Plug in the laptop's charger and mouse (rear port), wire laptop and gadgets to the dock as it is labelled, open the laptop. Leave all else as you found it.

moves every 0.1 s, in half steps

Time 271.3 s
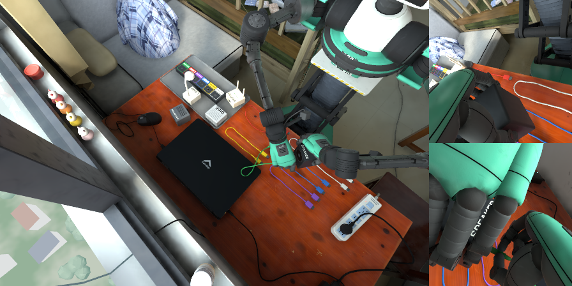C566 R563693315528596506523499403000t518535606i519553608m506545562r490543555l477542550e529633417 L581682320500600501513501401059t515491624i521416625m504417625r487418622l473418609e662634305

R501502503497494495500
R504500501497496497500
hold
R504498499 L502496501
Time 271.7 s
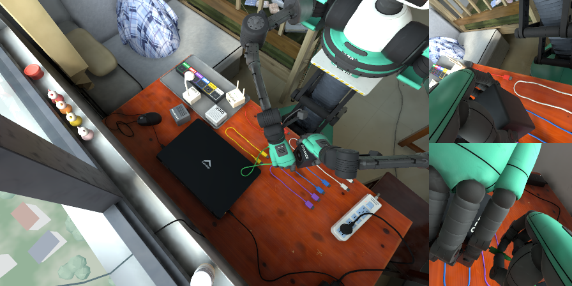C566 R564694315530595505526497403000t518535606i519553608m506545562r490543555l477542550e529635417 L581682320500600501512501401059t515491624i521416625m504417625r487418622l473418609e662634305

R506498500
R504498501
hold
R501498504t501513493i504486488m500500501
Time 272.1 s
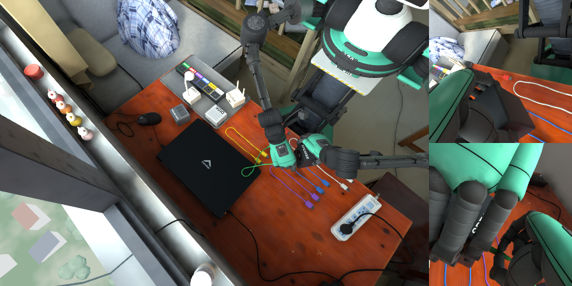C566 R564694315530595505526497403000t518535606i519553608m506545562r490543555l477542550e529635417 L581681320500600501512501401059t515491624i521416625m504417625r487418622l473418609e662634305

Rt501512494
R501500503t501515492i504484486
Rt502518490i505481484
R502502501t502521487i505479481
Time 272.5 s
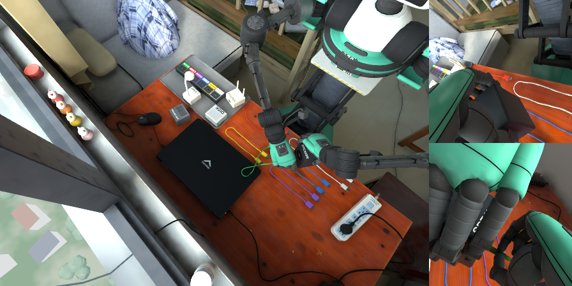C566 R564694315530595505526497403000t518535606i519553608m506545563r490543555l477542550e529635418 L581681320500600501512501401059t515491624i521416625m504417625r487418622l473418609e662634305

R503500499t503524484i506477478
R503498499t503526481i507475475
R503496499t504528481i507475474
R502494501t504527481
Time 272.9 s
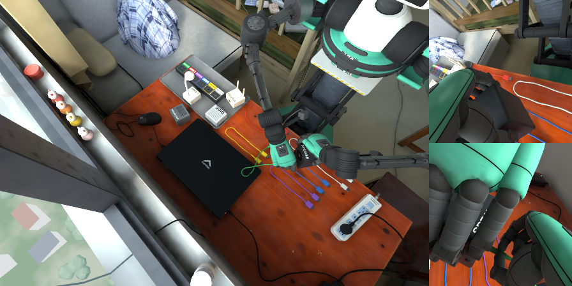C566 R564694315530595505526497403000t518536606i519553608m506545563r490543555l477542550e529636417 L581681320500600501513501401059t515491624i521416625m504417625r487418622l473418609e662634305

R501494503
R503496505
hold
R501500503
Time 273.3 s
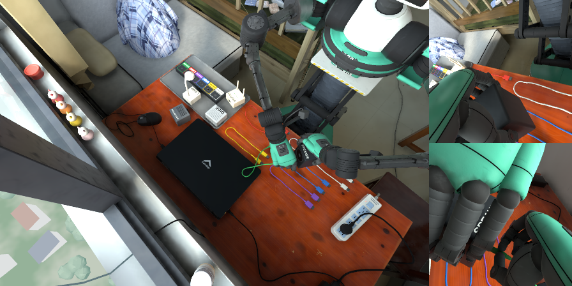C566 R564693315530595505525497403000t518536606i519554608m506545563r490543555l477542550e529635418 L581681320500600501512501401059t516491624i521416625m504417625r487418622l473418609e662634305

R502502501
hold
R503500499
R504498501
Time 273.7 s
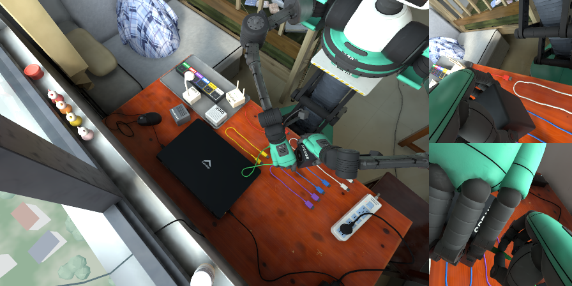C566 R564694315530595505526497403000t518536606i519554608m506545563r490543555l477542550e529636417 L581681320500600501512501401059t516491624i521416625m504417625r487418622l473418609e662634305

R506496502
R508496502
R510496503
R510498503
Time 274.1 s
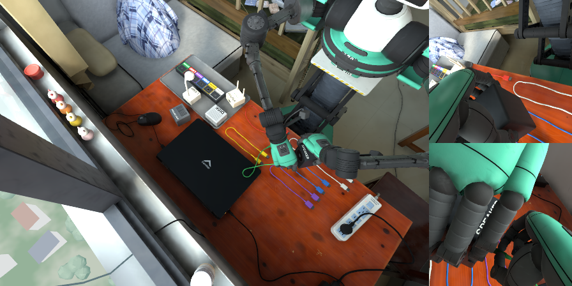C566 R565694315530595505525497403000t518536606i519554608m506545563r490543555l477542550e529635418 L581681320500600501512501401059t516491624i521416625m504417625r488418622l473418609e662634305

R510498501
Ll501502500
hold
R497498501 L502496501500500500500
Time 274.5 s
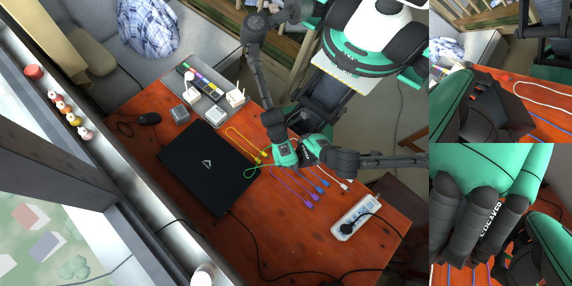C566 R566694315530595505525497403000t518536606i519554608m506545563r490543555l477542550e529635417 L581681320500600501512501401059t517491624i521416625m504417625r488418622l473418609e662634305

hold
hold
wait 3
Rt503523484i507475476m500501499r500501499
R500498500500504500500t502519488i506478480m500501497r500501498l500501499 L499498502
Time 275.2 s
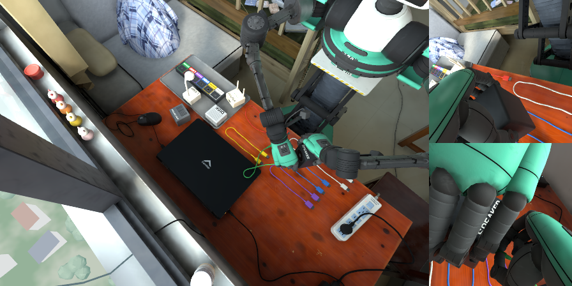C566 R566694315530595505526497403000t518536606i519554608m506545563r490543555l477542550e529635417 L581681320500600501512501401059t516491624i521416625m504417625r487418622l473418609e662634305

R500496500500506500500t501515491i505481484
R502496501500506500500t500511494i504485487
Ri504485488m500500501r499500500l501500500
R504498501500502500500t501512494i504484487r500500501l501499501
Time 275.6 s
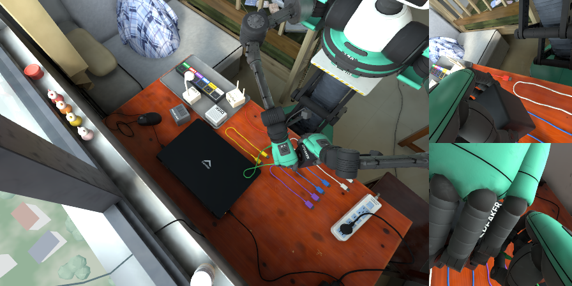C566 R566693315530595504522497402000t518535606i519553608m506546560r490544554l477543549e528634418 L581681320501600501513501401059t516491624i521416625m504417625r487418622l473418609e662634305

R506498502t501514493i504484486m500499502
R508498502i504483486
R510498503t502518490i505481483
R510498503500502500500t503521487i506479480m500500501
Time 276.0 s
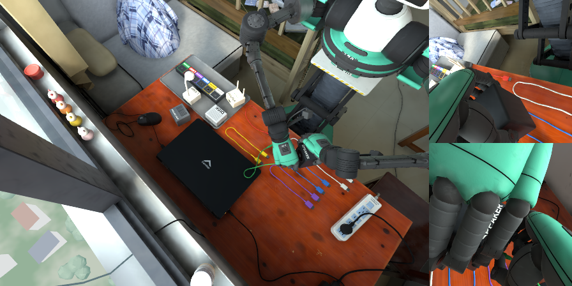C566 R566693315530595504521497402000t517535606i519553608m506545562r490544555l478542550e528634418 L582681320501600501512501401059t516491624i521416625m504417625r488418622l473418609e662634305

R510498503t503524484i506477477r500500501
R511498504t504526482i507475475
R513498504501502498500t504527481i507474473
R513498504
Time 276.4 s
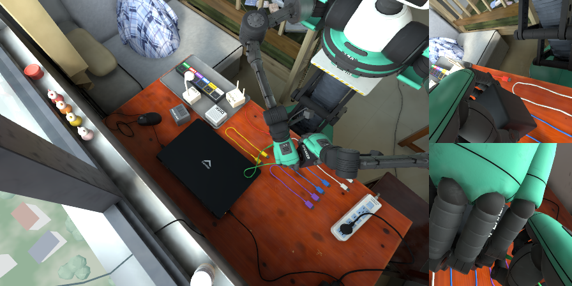C566 R567694316530595504520498402000t517536606i519554608m506545563r490544556l478542550e528634418 L582681320501600501512501401059t517491624i521416625m504417625r488418622l473419609e662634305

R513496504
R514496502500500500500
R516496503500502500500 L496498499
R518496503 Lt500441476i499535491
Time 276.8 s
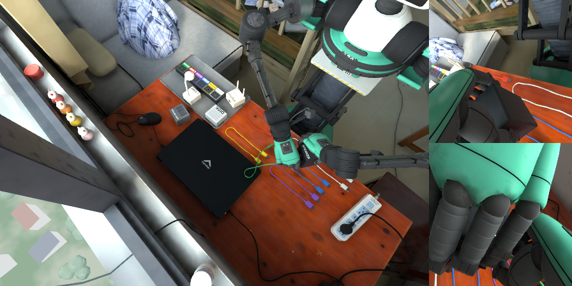C566 R568694316531595503518498402000t515537606i519554608m506545563r490544556l478542550e528633419 L582681320502600502512501401059t518491624i522416625m505417625r488419622l473419609e662634305

R517496505
R517496505500500500500
R517496505
R520496504500500500500
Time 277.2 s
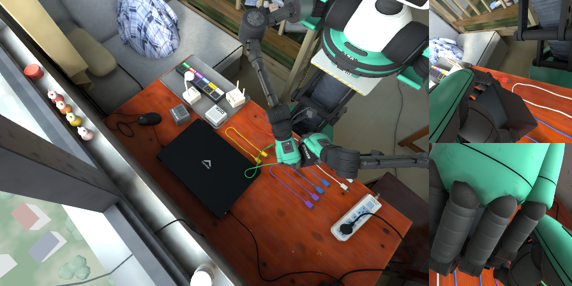C566 R569694317531595503517498401000t514538606i519555608m506545563r490544556l478542550e528632419 L582681320502600502512502401059t518490624i522416625m505417625r488418622l473419609e662634305

R520496504500502500500t507524482i508472471
R522496505 Lt498441477
R522496505
R522494505500500500500t507525479i507473475 Lt503441477i498535492r500508499l499502500
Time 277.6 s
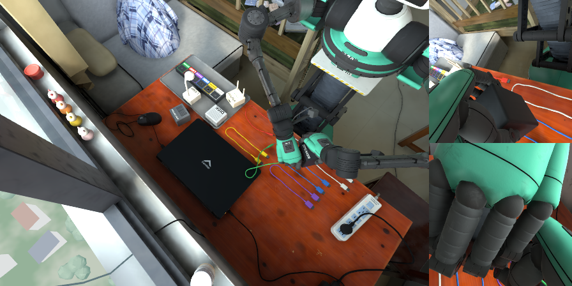C566 R570694317530595503515498401000t514538605i519555608m506545563r490544556l478542550e527632419 L583681320502600502512502401059t518490624i522416625m505417625r488418622l473419609e662634305

R522494505
hold
R518494503 Lm499518496r500508499l500503500
hold
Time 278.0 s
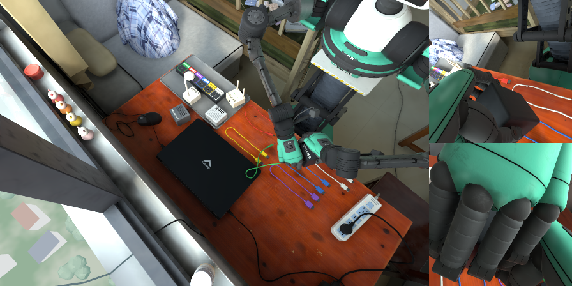C566 R570694317530595502514498401000t514539605i519556609m506545563r490544556l478542550e528631419 L582681321502600502512502401058t523489624i522414625m505417625r488419622l473421609e662634305

hold
hold
R516496503
Lt496443477r500508499l501502500
R516498503
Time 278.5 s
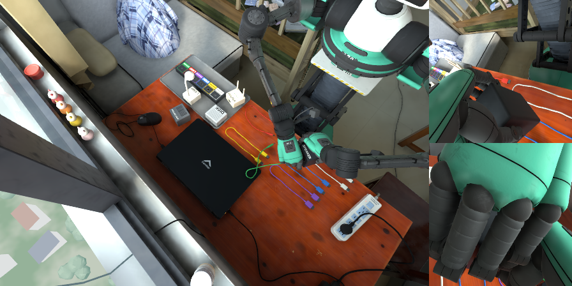C566 R571694317531595503514498401000t513539605i519556609m506545563r490544556l478542550e528631419 L582681321502600502511502401058t524489624i522414625m505417625r488419622l473421609e662634305

R516498503498500499500
R516498503498502499500
R517496505500508500500
R519494506
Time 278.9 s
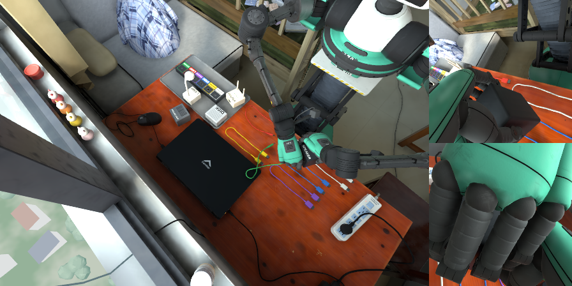C566 R571695317531595501512497401000t513539605i519556609m506545563r490544556l478542550e527631419 L582681320502600502512502401058t524489624i522414625m505417625r487419622l473421609e662634305

R522494505502498501500 Lt495443477r501509498
R523494501502490501500t509526479i508469472 Lt498443476l500502500
R525494501500486500500e505502491
R522494503498492499500e501498496
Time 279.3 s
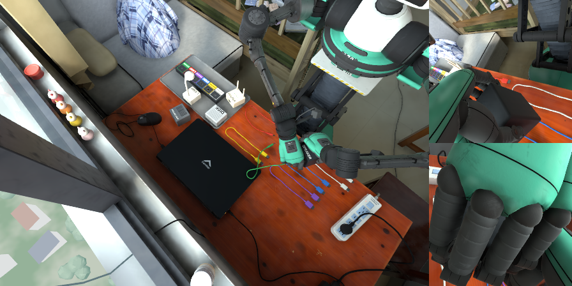C566 R572695317530595503515499401000t512541605i518556609m506545563r490544556l478542550e528631418 L583681321502600502512502401058t526488624i522414625m505417625r488420622l473422609e662634305

R523496507496502499500e499484502 Lt496443477r500508499l500499500
R522496509496510499500e499474504
R524494510500514500500e502468501
R526496510 Lt496444477l500502500
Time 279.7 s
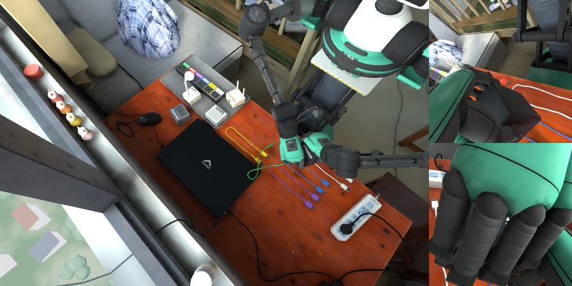C566 R573694318532595501508498400000t511541605i518557609m506545563r490544556l478542550e528628419 L583681321502600502511502401058t527488624i522413625m505416626r488419622l473421609e662634305

R527496506499498502500
R526498504499492504500
hold
Ll498500500
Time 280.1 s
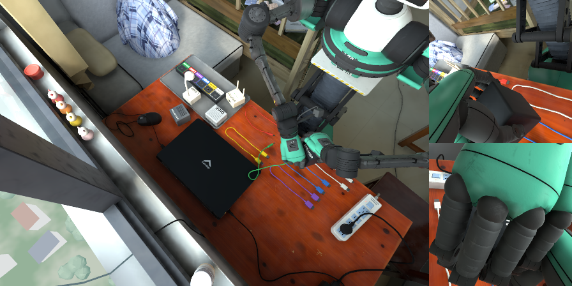C566 R574694318533594502510498401000t511541605i518557609m506545563r490544556l478542550e528629419 L583681321502600502510502401058t528488624i523413625m505416626r488420622l474422609e662634305

hold
hold
R504498501t506514491i504481489
R490498499t501500500i500499500
